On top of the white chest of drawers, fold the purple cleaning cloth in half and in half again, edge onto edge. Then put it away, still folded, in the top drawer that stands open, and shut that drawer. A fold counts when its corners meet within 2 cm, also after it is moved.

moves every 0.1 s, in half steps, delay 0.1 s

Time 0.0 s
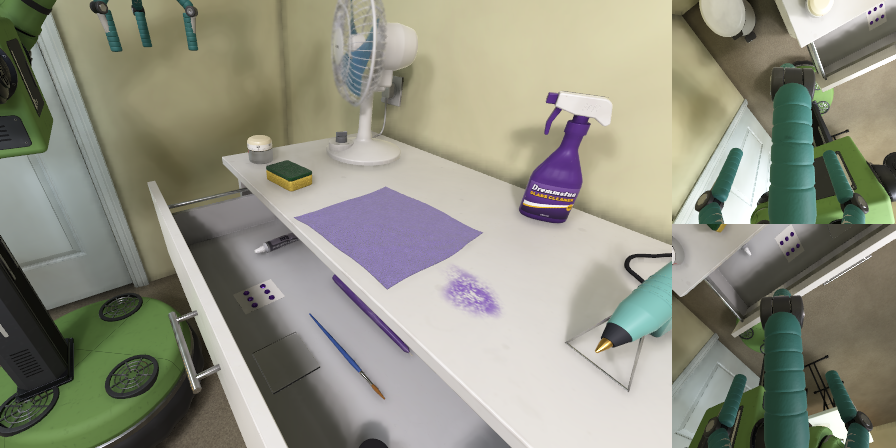C531 R428511390500600500554500416102e390475334 L411490474500600500554500416102e351468484

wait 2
R500502504506502502500
R505502510512506502500
R508502518524510505500e499514487
R512502524534516506500e497520480
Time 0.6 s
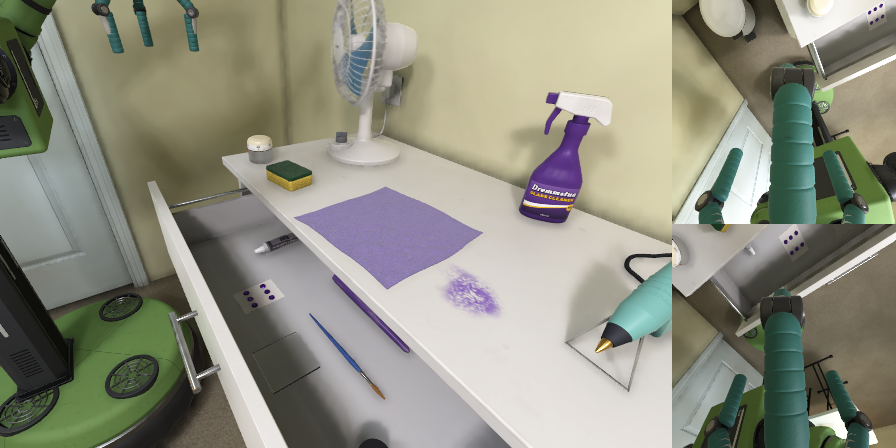C531 R429512391500600504552504415102e391476334 L411490474500600500554500416102e351468484

R517500534544520508500e497530473
R523494541554526510500e500540470
R533486549563530513500e504548467
R542474552575536517500e504556465
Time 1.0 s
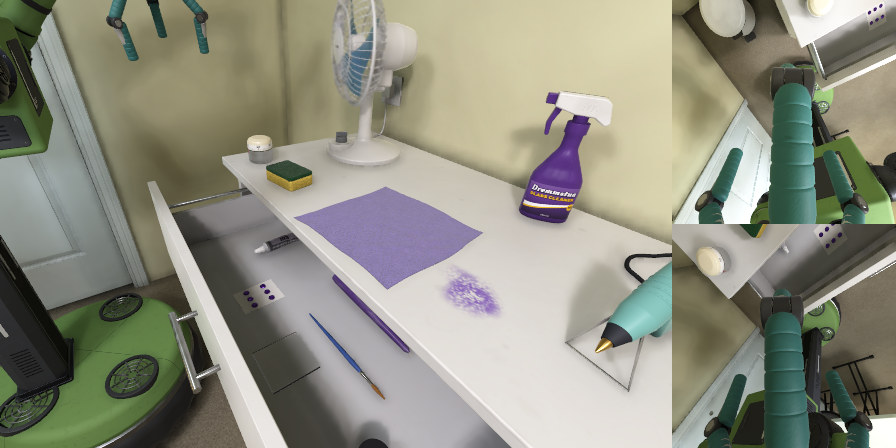C531 R432511397497595531541529414102e390480330 L411490474500600500554500416102e351468484

R554462554581540522500e508562467
R566448552588544527500e510572467
R582434543594548533500e515578471
R599424533600552542500e518586475
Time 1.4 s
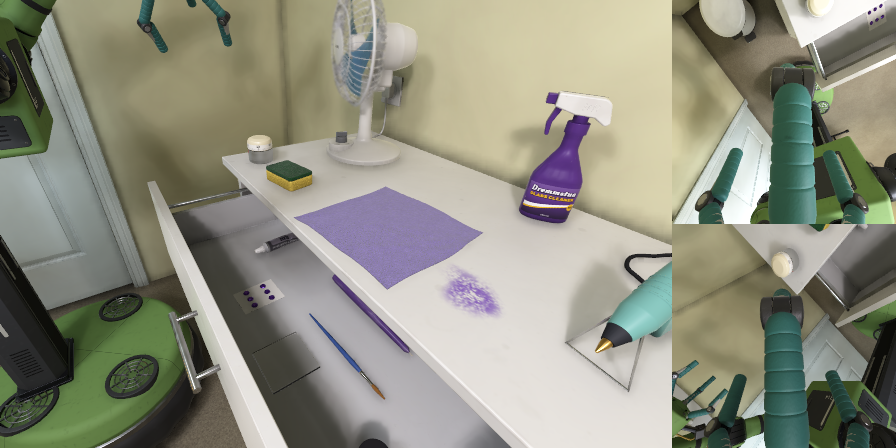C531 R441504406498568573514572432102e391490324 L411490474500600500554500416102e351468484

R619420519601554549500e525590484
R638422502603556556500e531594492
R655434485605556563500e539592504
R671452472604556571500
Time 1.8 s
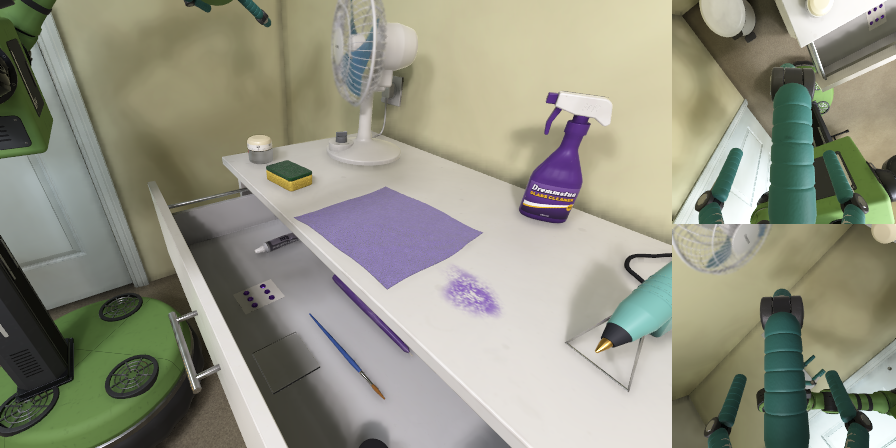C531 R462491409515516598474596488102e396505321 L411490474500600500554500416102e351468484

R682480465601554578500e548588526
R689512464596550587500e552580537 Le499498504
R688548470590548591500e557570547
R682582482582546595500e558558556
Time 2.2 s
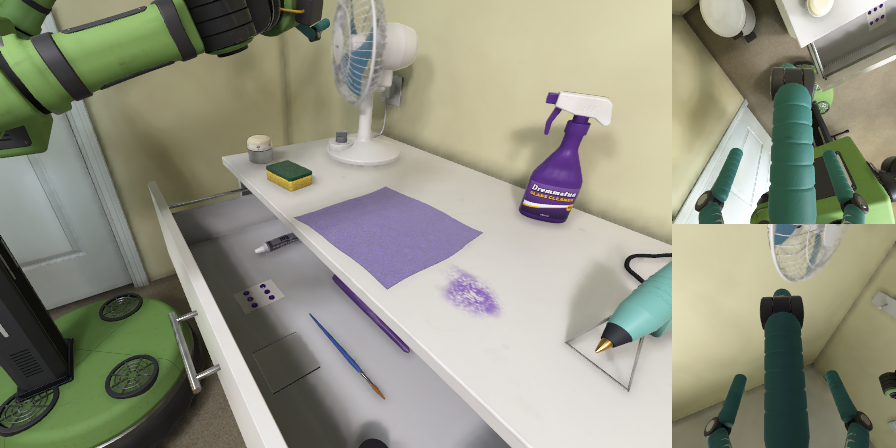C531 R493488402547474584441562552102e403520325 L411490474500600500554500416102e351468484

R671614500574544598500
R649638513564542597500
R624654527554540597500
R595662538544540593500
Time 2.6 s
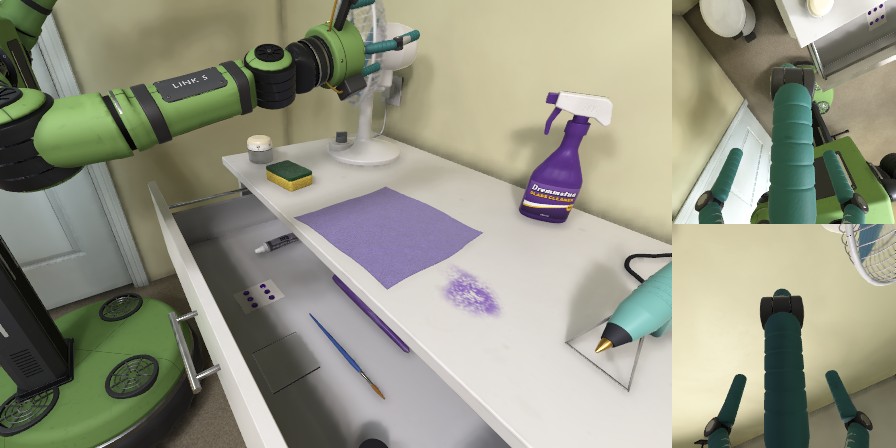C531 R521508402580480557441495581102e414530336 L412490474500600500554500416102e352468484

R566662546535540590500
R539658549524538586500e542502576
R519646546517538581500e539488574
R501630539509536574500e535478571
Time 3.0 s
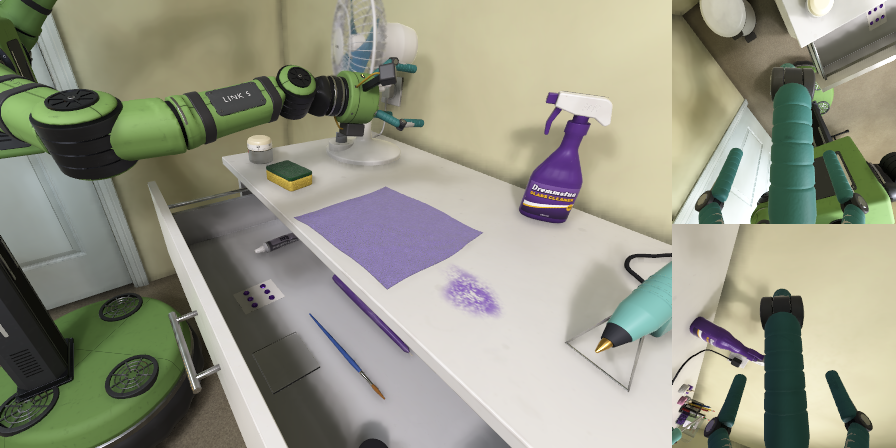C531 R533532409592512538470457585102e422532349 L411490474500600500554500416102e352468484

R484612530503536567500e529474566
R471594521497536559500e526476563
R464576512493534553500e521470557
R462560505491532546500e515472551
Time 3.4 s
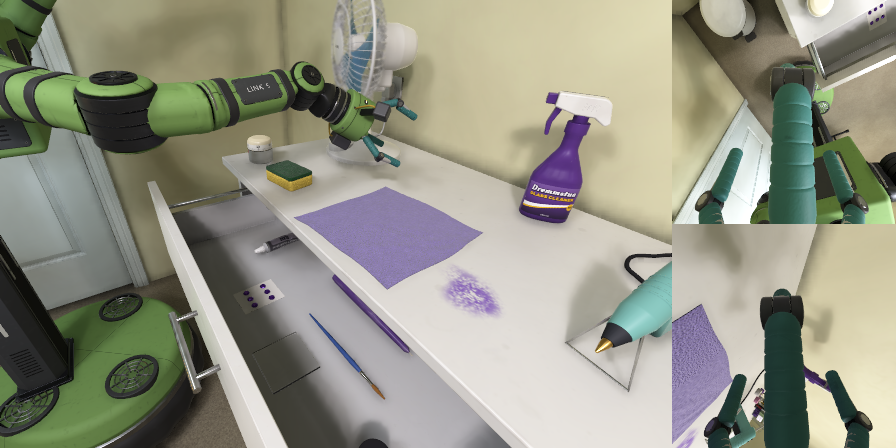C531 R531553415585549520509449585102e428528360 L411490474500600500554500416102e351468484

R463542497490530539500e513470545
R464530493490528533500e509476540
R467520492490524526500e507476533
R471514491492520521500e505480526
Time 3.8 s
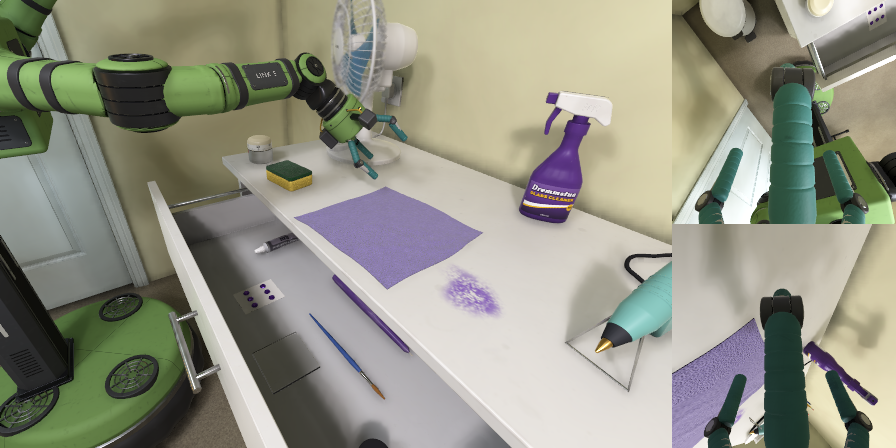C531 R524562415571570501539460583102e430523369 L411490474500600500554500416102e352468484

R478508492493514514500e504484518
R483504494494510511500e501488515
hold
R496500499
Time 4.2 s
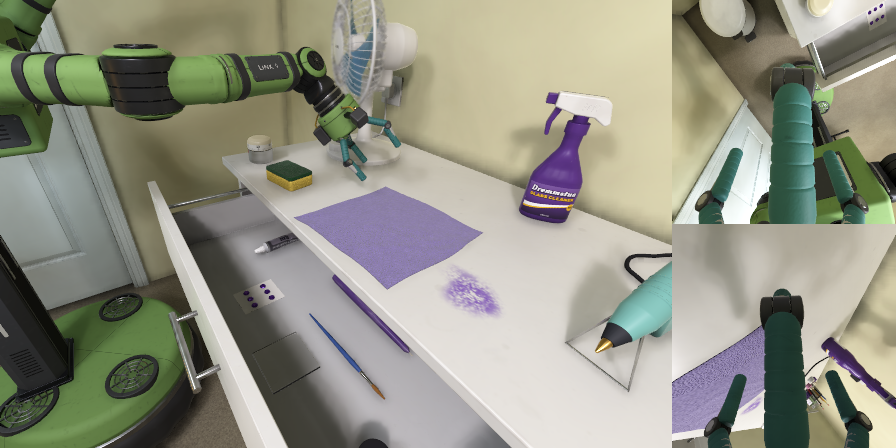C531 R520564414564576492549467581102e431520372 L411490474500600500554500416102e351467484

hold
hold
R512510496500500500462
R524520494500500500460
R535530492500502500460
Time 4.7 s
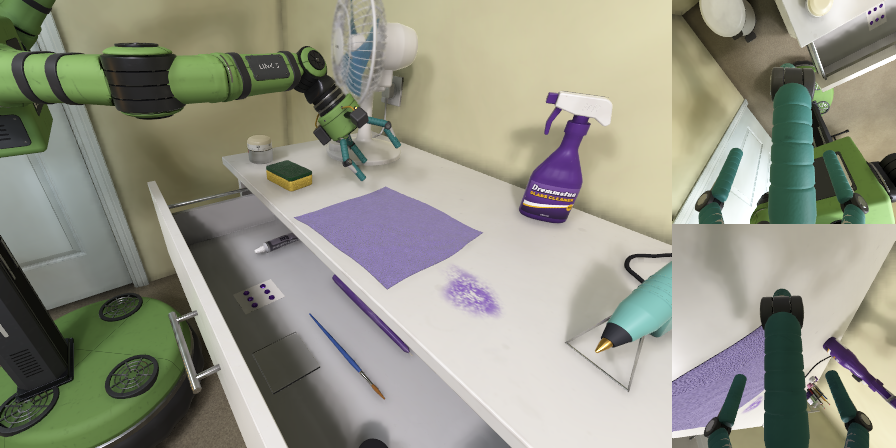C531 R521564413564576491550468581099e431520373 L411490474500600500554500416102e351467484

R537534492500500500460
R530536494500500500460
R519536494500500500476
R510532497
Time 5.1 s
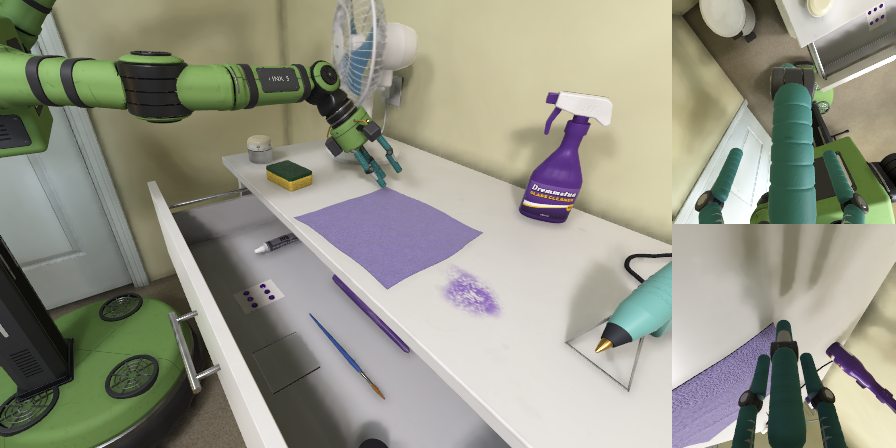C531 R526571412563577491550468580030e431523379 L412490474500600500554500416102e351467484

R504526500
hold
hold
hold
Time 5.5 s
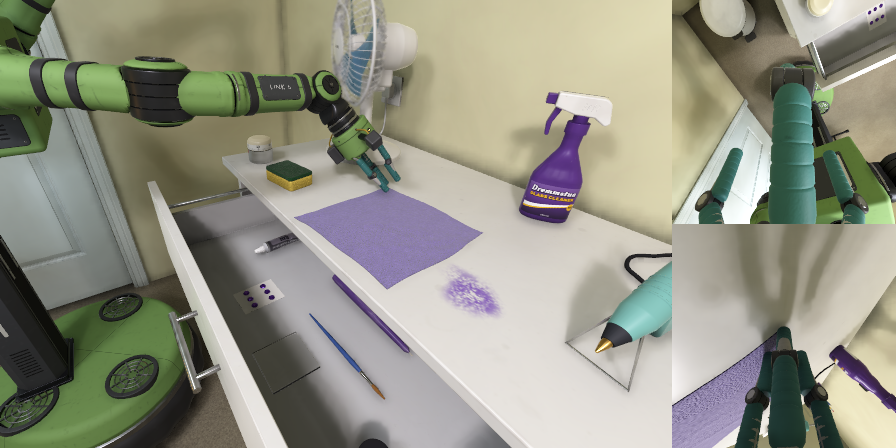C531 R527574412564576491550468580026e431525381 L411490474500600500554500416102e351467484

hold
R500510500500500500493
R499510502500500500490
R497512501502500501490
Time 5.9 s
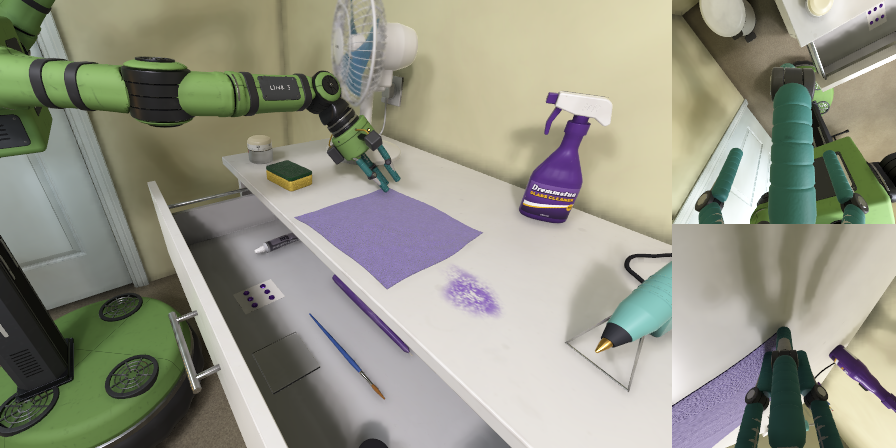C531 R527574412564576491550468580022e431525381 L411490474500600500554500416102e351467484

R497508501502500501492
hold
R497506501500500500495
hold
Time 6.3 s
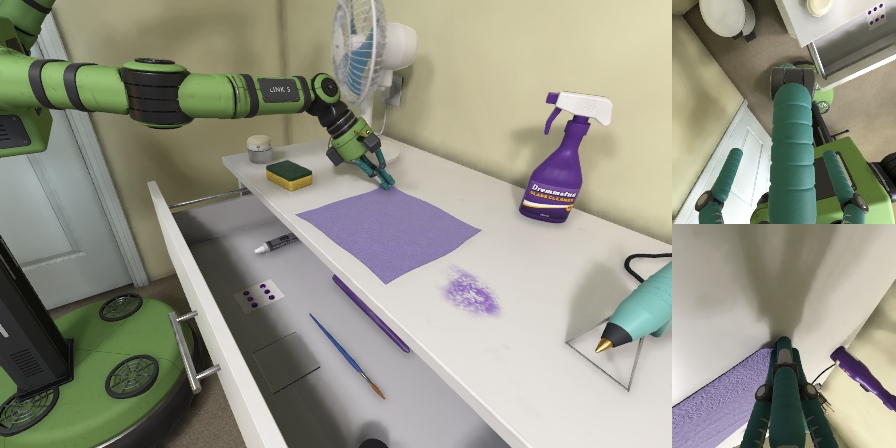C531 R527575412564576491550467580004e431526380 L411490474500600500554500416102e351467484

R497506501
R498504499
R497500497
R493482489504506501500
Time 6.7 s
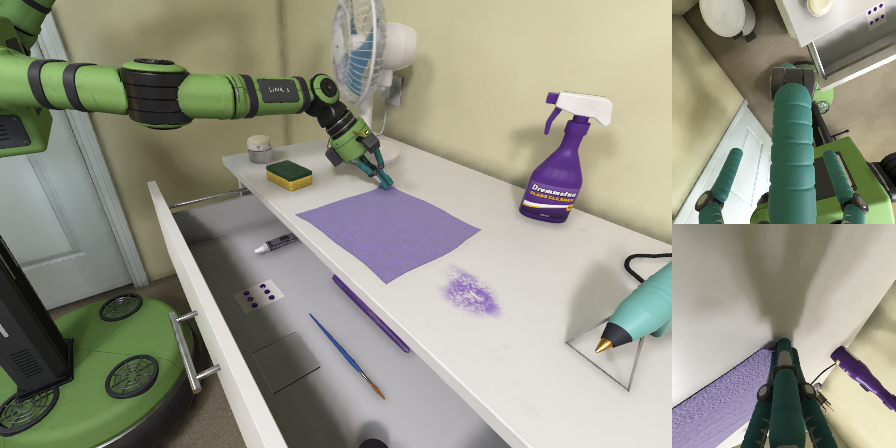C531 R526575412564576491550467580002e431526379 L411490474500600500554500416102e351467484

R489458472507516498500
R484430434517536494500
R476416393526554488500
R455418351535574485500
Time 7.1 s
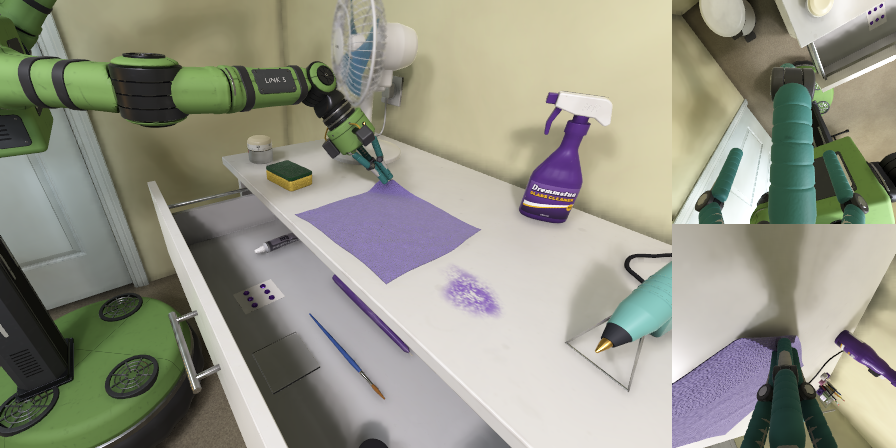C531 R524568406564576487559462571002e431523374 L412490474500600500554500416102e351467484

R431432331540586483500e457476364
R392468344545592483500
R357504374545594483500
R327544425545592483500
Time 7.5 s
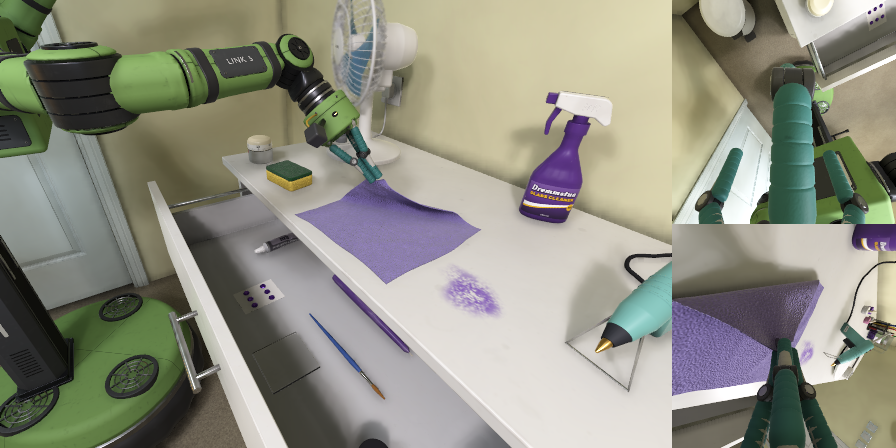C531 R511557379562574474578442525002e424519351 L411490474500600500554500416102e351468484

R321566465542590484500
R354572501535578487500
R404564522527560491500
R455542524517538496500
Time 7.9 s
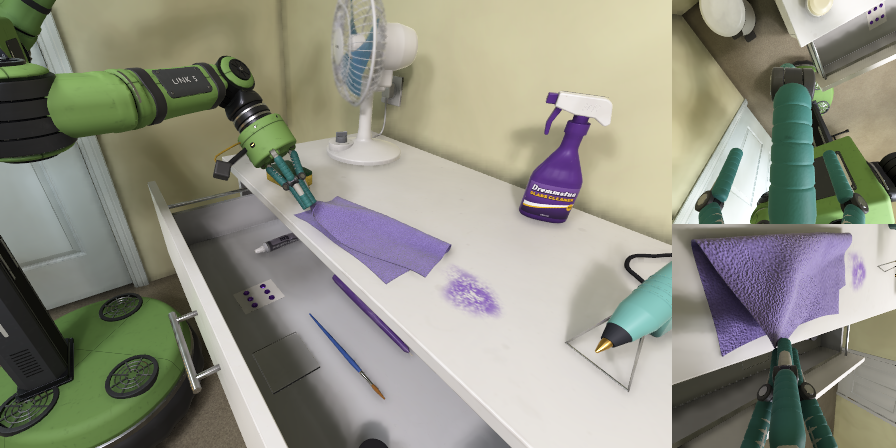C531 R483567373554575462570435471002e414522336 L411490474500600500554500416102e352468484

hold
hold
R498500499
hold
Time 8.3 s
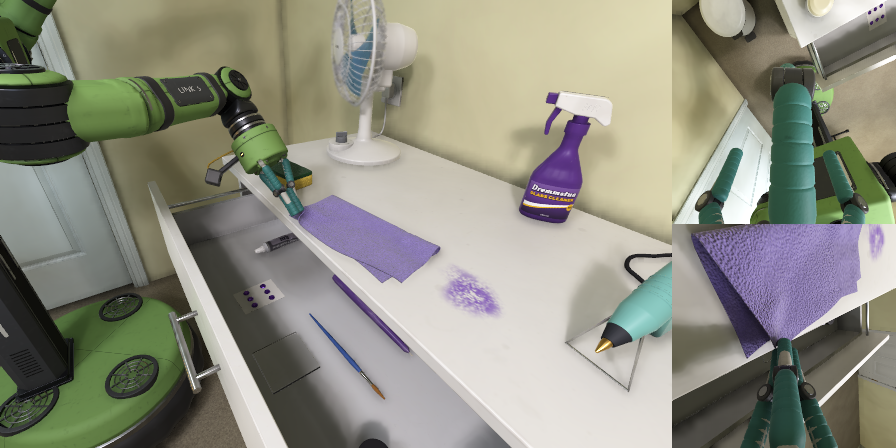C531 R480571375551576460565436460002e416524338 L412490474500600500554500416102e351468484

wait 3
R500500500
hold
R491500507
R473496520
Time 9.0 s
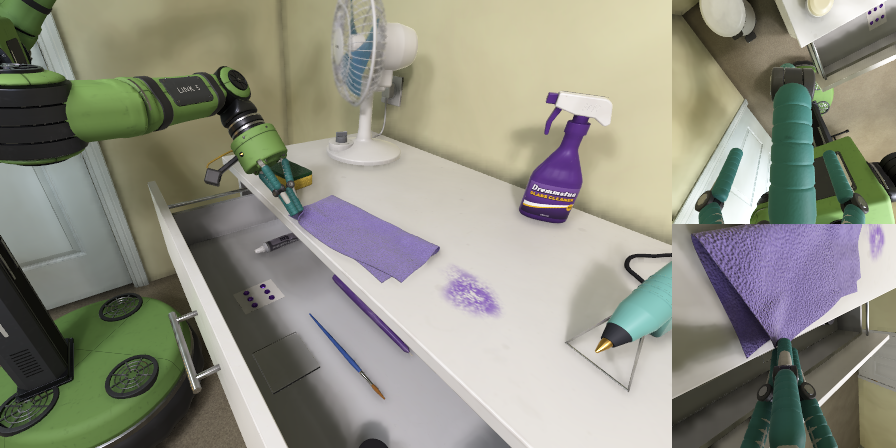C531 R480571375551577460565436460002e416524338 L411490474500600500554500416102e351468484

R465496525
R478500519
R497506509
hold
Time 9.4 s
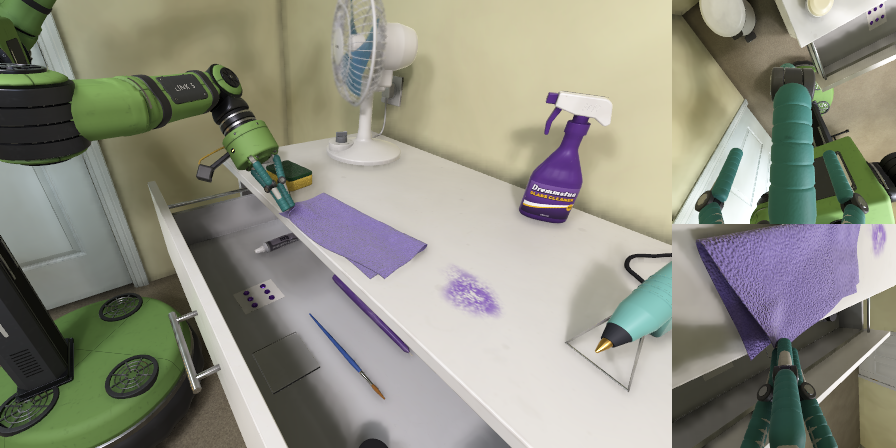C531 R475571379551576460565436460002e416524338 L411490474500600500554500416102e351468484

hold
hold
hold
R536474496495488502500
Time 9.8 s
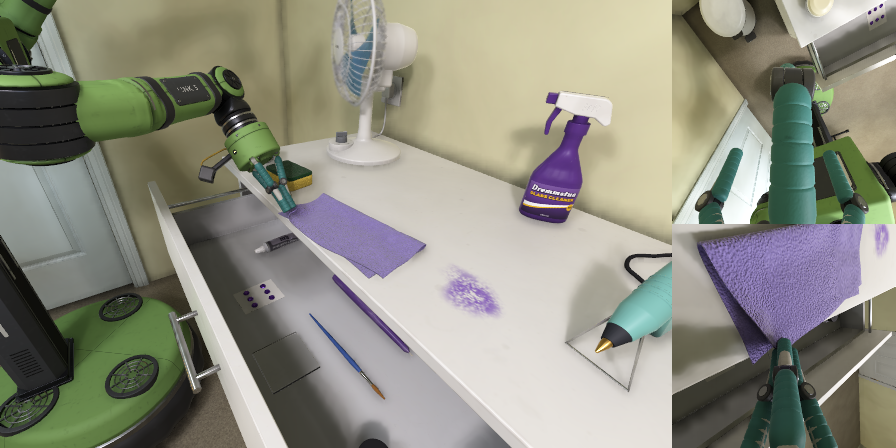C531 R476571379551577460565436460002e417524339 L412490474500600500554500416102e351468484

R569450494490478505500e511482511
R588440494490474505500e515478518
R560458499492482504500
R468506516501504498500
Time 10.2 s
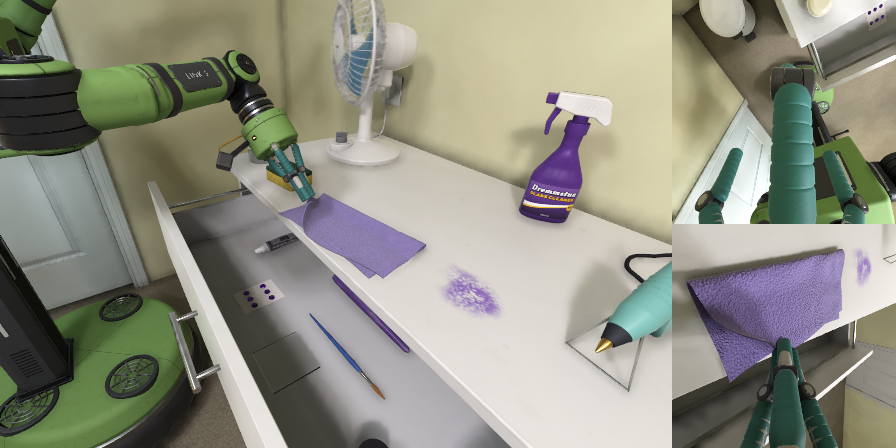C531 R486564378553576462571436470002e418522341 L412490474500600500554500416102e351468484

R382548531511524493500
R372558529511526493500
R423538512
R478516502
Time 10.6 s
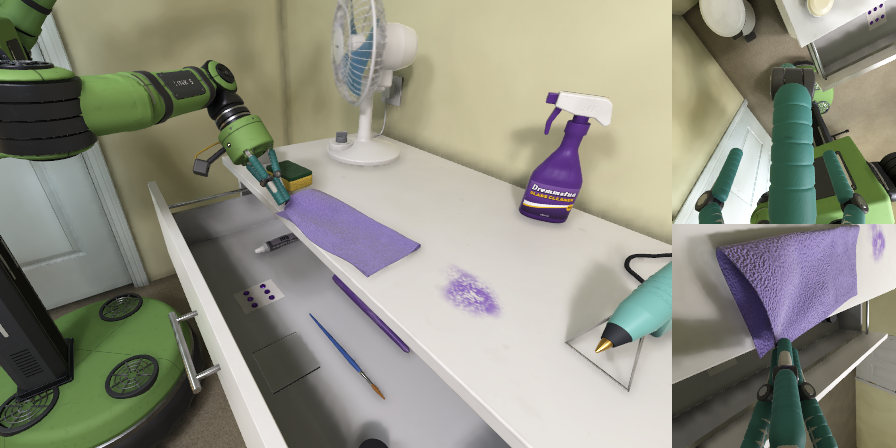C531 R472570382552576461565435461002e417523340 L411490474500600500554500416102e352468484

hold
hold
hold
hold
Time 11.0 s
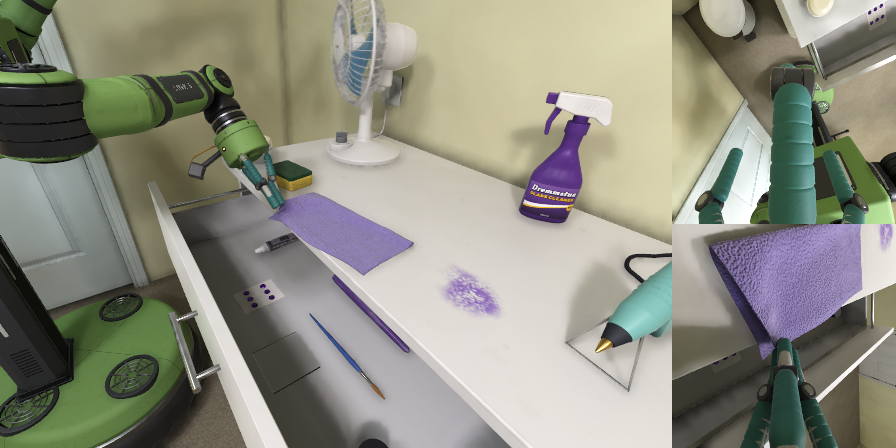C531 R471571382551577460566436460002e417524340 L412490474500600500554500416102e352468484

hold
hold
R491504495
R483506489500500500517
R483504489
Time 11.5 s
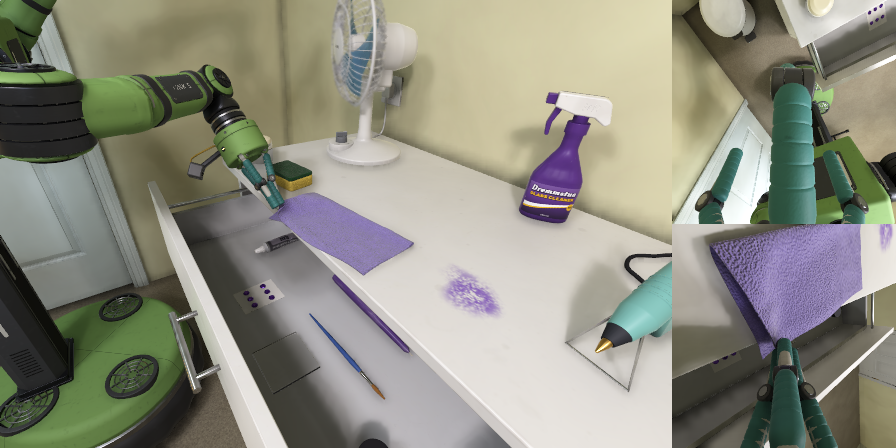C531 R470572382551576460566436460002e417524339 L412490474500600500554500416102e351468484

R488498493500500500522
R486488497
R480476501504504501516
R484452498517518500500
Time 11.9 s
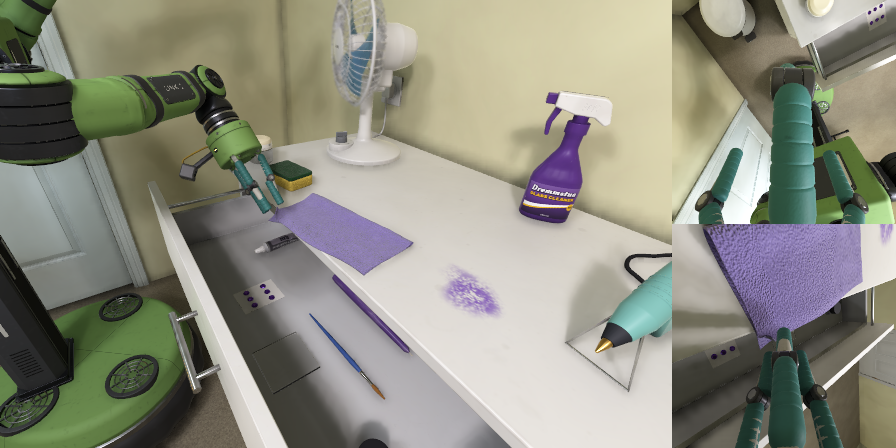C531 R467571381551577460566436460027e416524338 L412490474500600500554500416102e351468484

R495432496533536502509
R510436491546550502500
R519456488552556502500
R525478486552558502500
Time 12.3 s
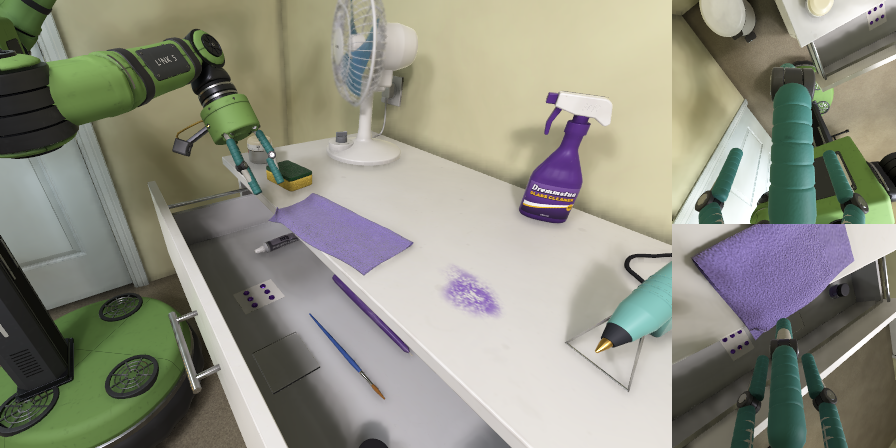C531 R466562380544583465558444440044e414521336 L411490474500600500554500416102e352468484

R528488483555558501500
R528492483555558501500
R530492483555558501500
R530494483553558501500
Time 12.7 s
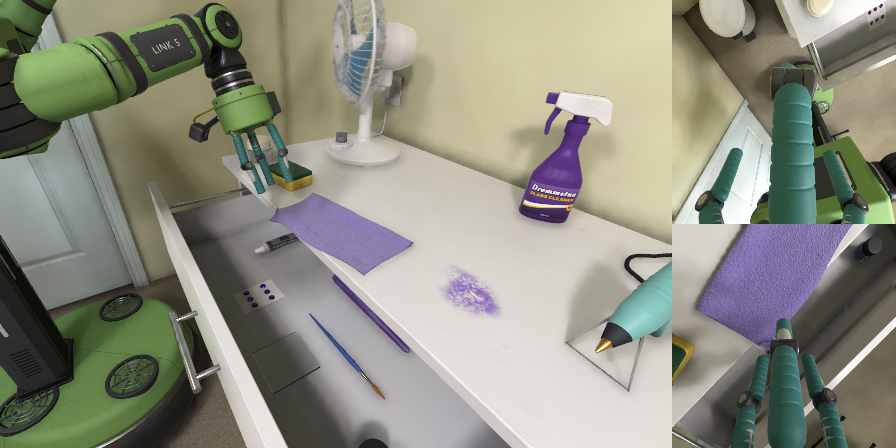C531 R471559378533592481531470410044e412520333 L411490474500600500554500416102e351468484

R530494483553556501500
R530494481553556501500
R530492483555556501500
R532492484555558501500
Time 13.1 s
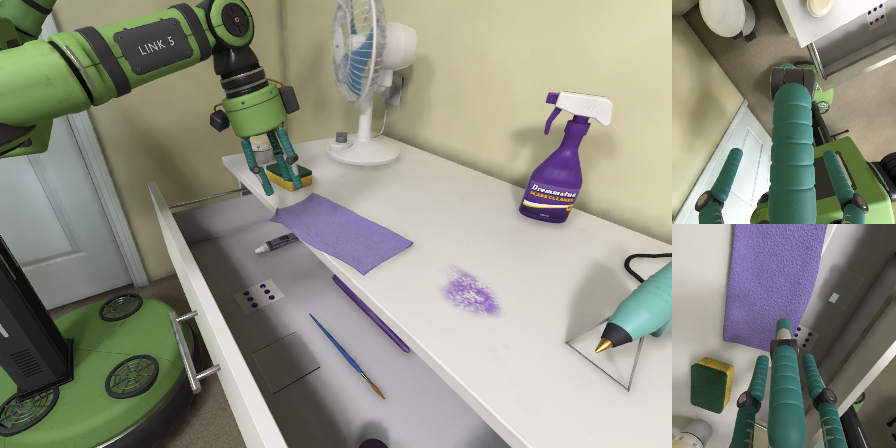C531 R476557374529596503494505400044e408520329 L411490474500600500554500416102e351468484

R532492484555558501500
R532492482554558503500
R532492482552556502500
R532492482553556501500
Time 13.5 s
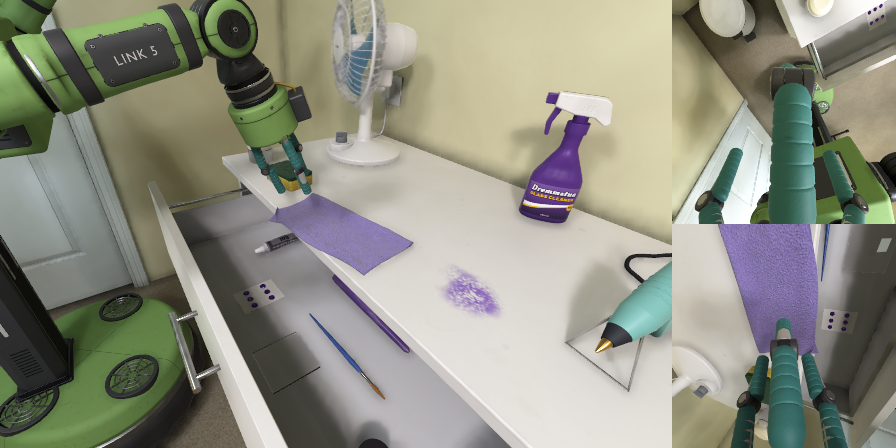C531 R482556371532592524460536416044e404519325 L411490474500600500554500416102e351468484

R530492483551554500500
R520494486536538501500
R511496493519520501500
hold
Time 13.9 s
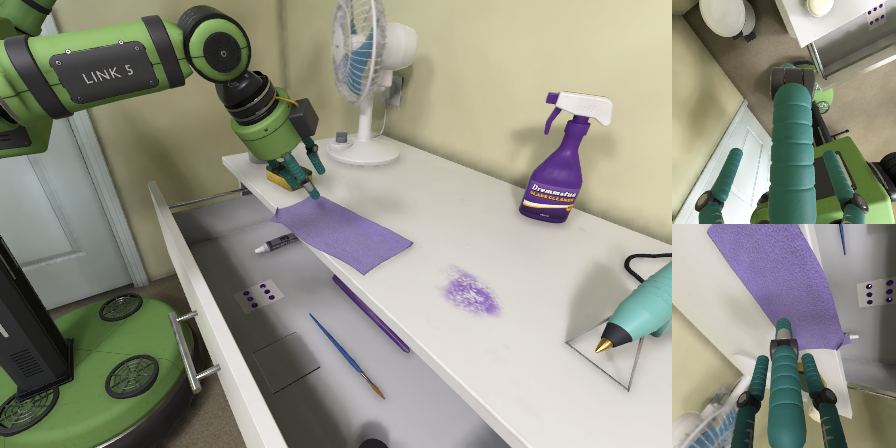C531 R486555369541583538439555443044e399519322 L411490474500600500554500416102e351468484

hold
hold
R482524530498498499478
R462550561500498500462
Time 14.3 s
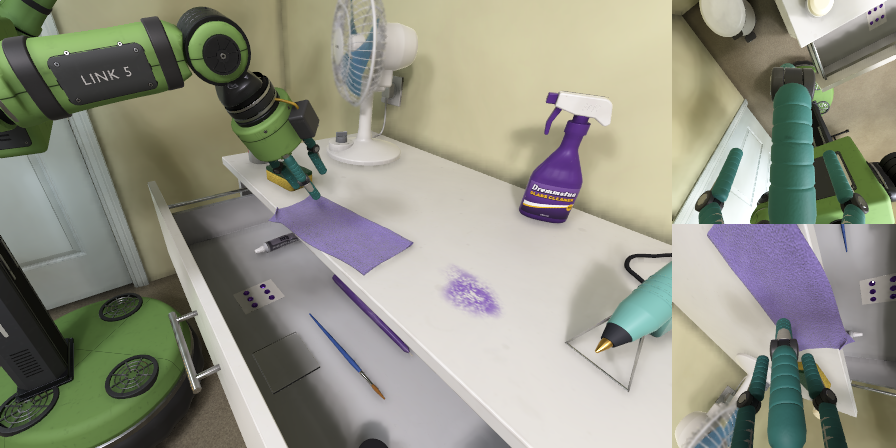C531 R487555369541583538439556444044e399519322 L411490474500600500554500416102e351468484

R448570583
R448572581500500500475
R456564556
R461558530e490506492
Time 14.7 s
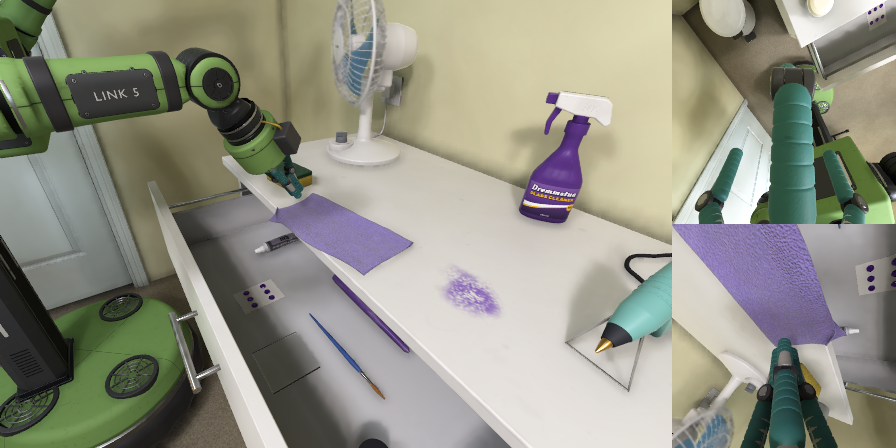C531 R479566382541583538439556444002e398519321 L411490474500600500554500416102e352468484

R467542507e483506489 Le498500499
R469530497
R472518496
R470518493
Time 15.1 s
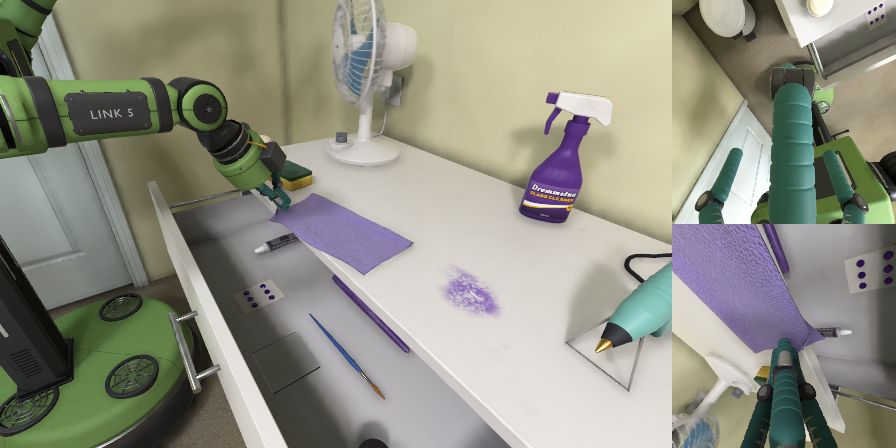C531 R473573384541583538439556444002e395520319 L411490474500600500554500416102e352468484

R474518497
R474518495
R476520495
R479518494
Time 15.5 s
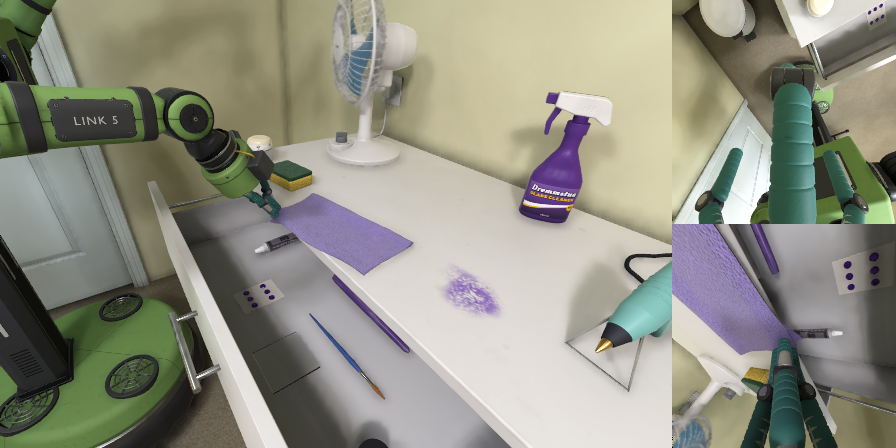C531 R468576383541583538439556444002e392519317 L411490474500600500554500416102e351468484

R482514496
R488504498
R489480494
R493454491500500500510
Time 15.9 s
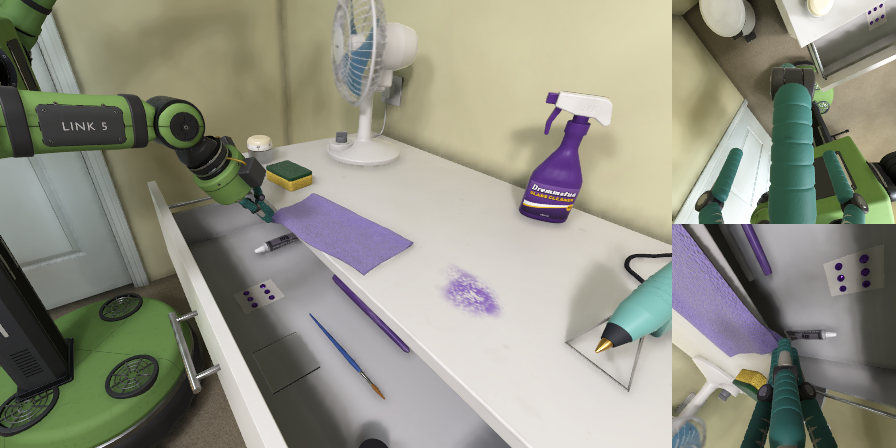C531 R465578382541583538439556444002e390519316 L411490474500600500554500416102e351468484

R511434481
R538430473500500500522
R568436461
R586444457500500500522
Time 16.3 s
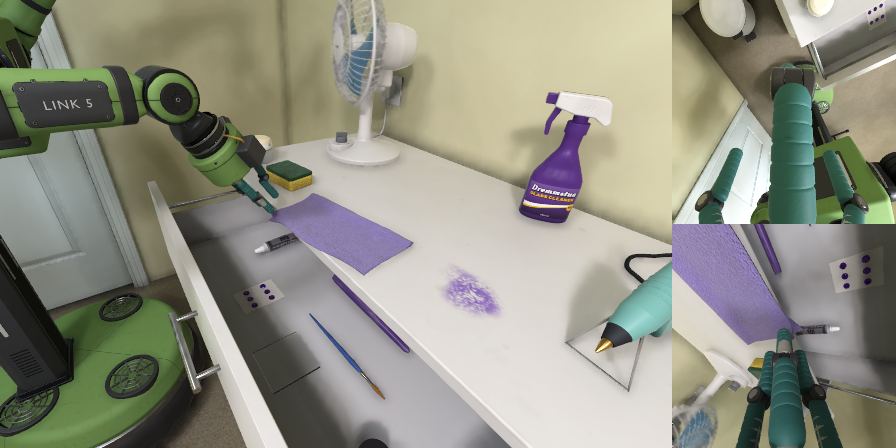C531 R468568379541583538439556444028e388518315 L411490474500600500554500416102e351468484

R594448454
R591450457500500500500
R562464470
R532482484
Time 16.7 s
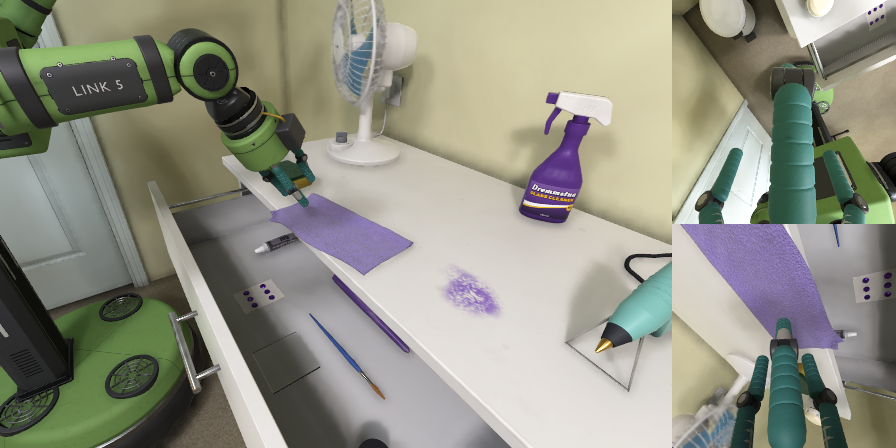C531 R484558371541583538439556444044e396519320 L411490474500600500554500416102e351468484

hold
hold
hold
R522516499
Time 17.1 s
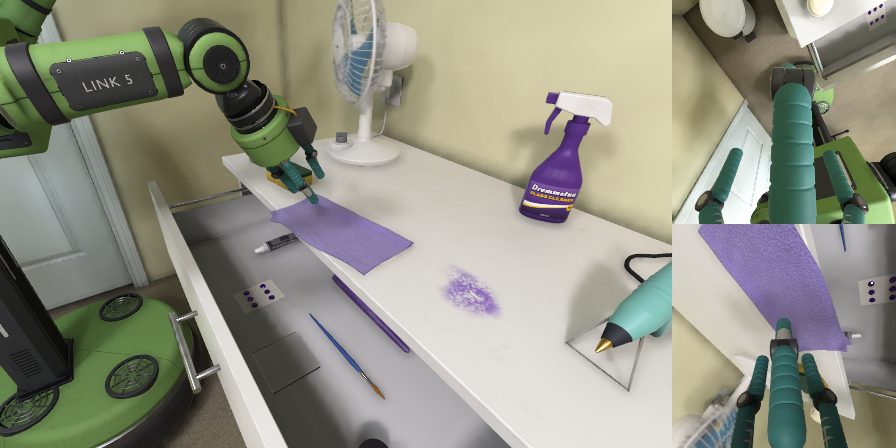C531 R486557370541583538439556444044e399519321 L411490474500600500554500416102e351468484

R544534497
R563548498
R565552497
R556550499
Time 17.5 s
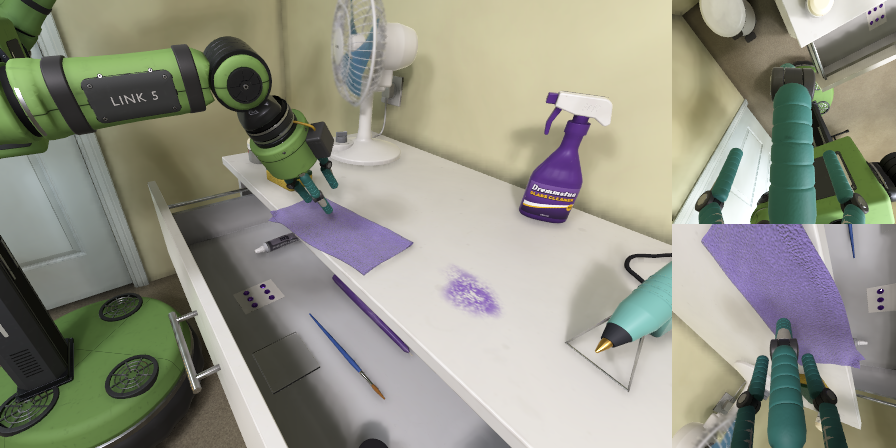C531 R493563369541583538439556444044e403520324 L411490474500600500554500416102e351468484

R542546501
R527540502
R514534503
R506528502
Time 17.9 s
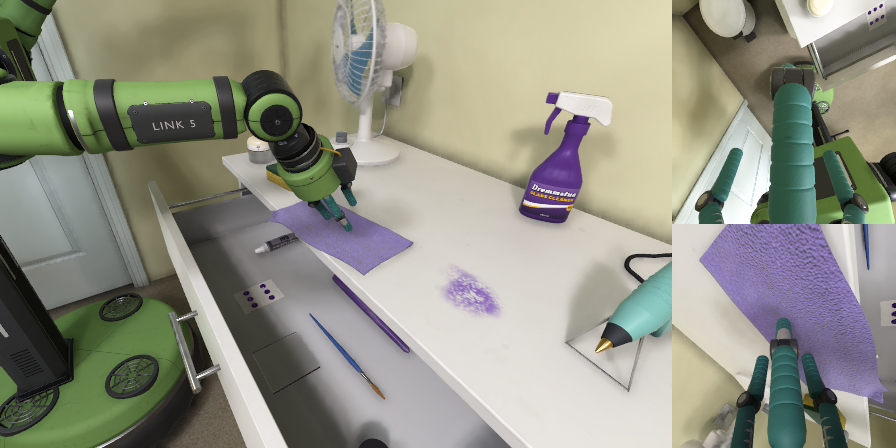C531 R500570370541583538439556444044e409523330 L411490474500600500554500416102e351468484

R502522501500500500489
R500514500
R497512497500500500479
R495510496
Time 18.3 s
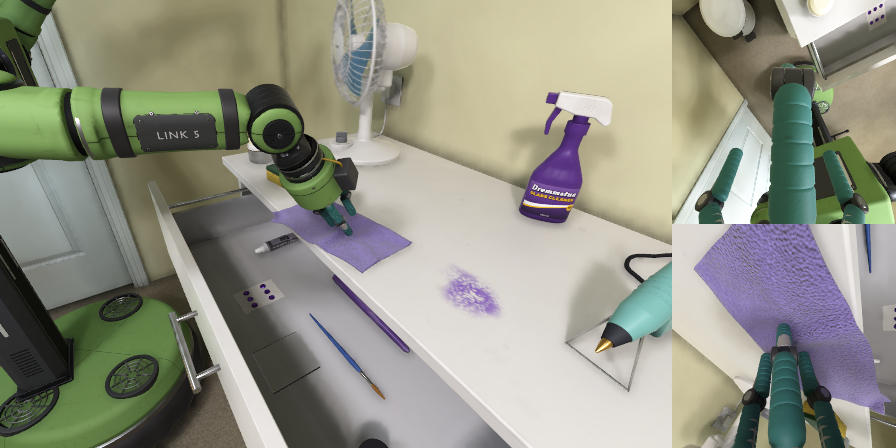C531 R501573370541583538439556444030e410523331 L411490474500600500554500416102e351468484

R496510494500500500490
R494510493
R495508496499500502493
R496510494499500502494
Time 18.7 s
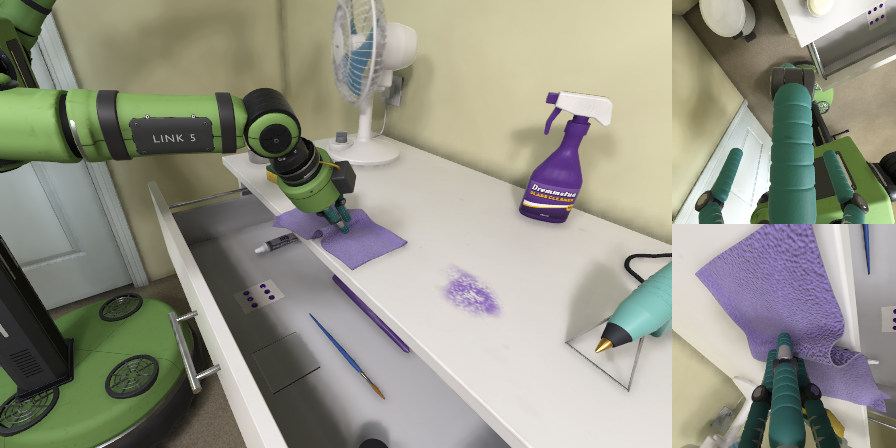C531 R500574369542582538440557444011e409523330 L411490474500600500554500416102e351468484

R496508494
hold
R497504497
hold
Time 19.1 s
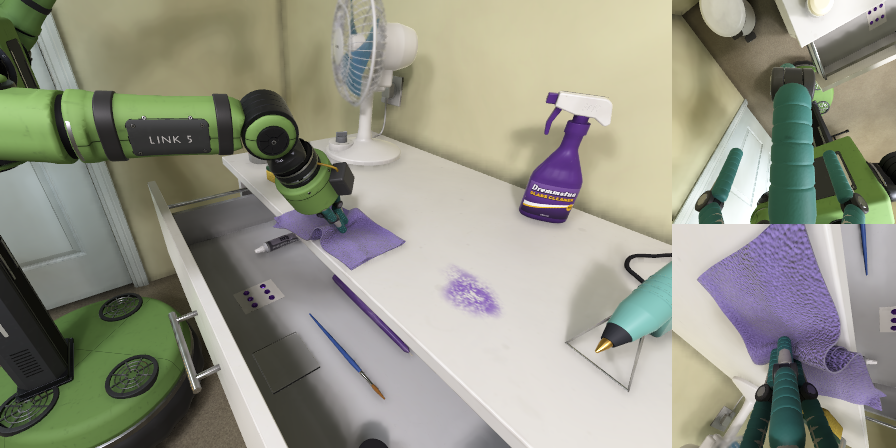C531 R499574369542582539439557444006e408523329 L411490474500600500554500416102e351468484

hold
hold
R497486497
R498466495
R503438493
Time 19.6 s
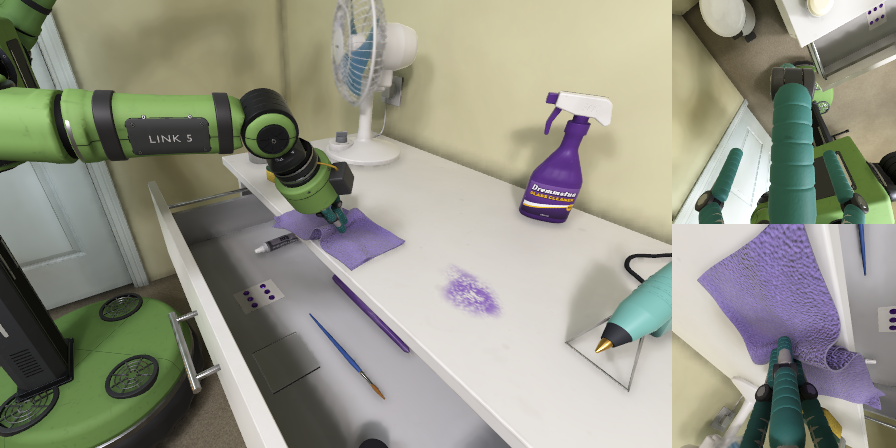C531 R499574368541583538439556444006e408523329 L411490474500600500554500416102e351468484

R509418493
R516402491
R521398491
R531402486e534476536 Le499500502
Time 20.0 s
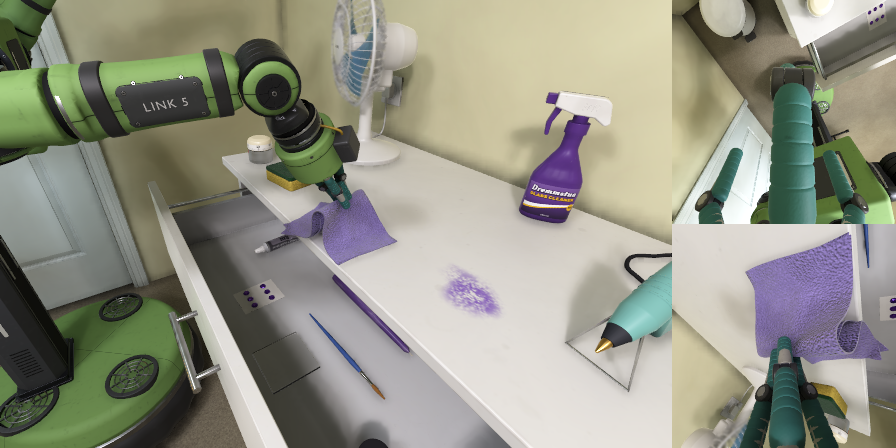C531 R501560367541583538439556444006e409522330 L411490474500600500554500416102e351468484

R540410485
R551420483498502499500
R558432483
R543454488
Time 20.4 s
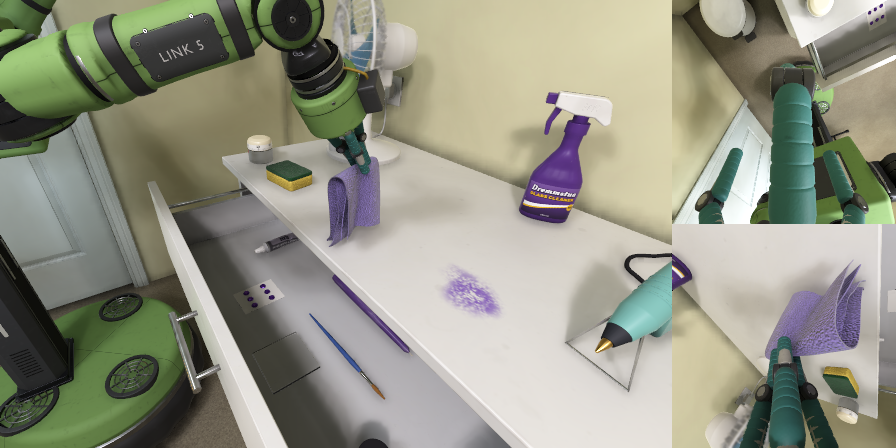C531 R508544364541583538439556444006e416517338 L411490474500600500554500416102e351468484

R524478494500500500500
R508494496
hold
hold
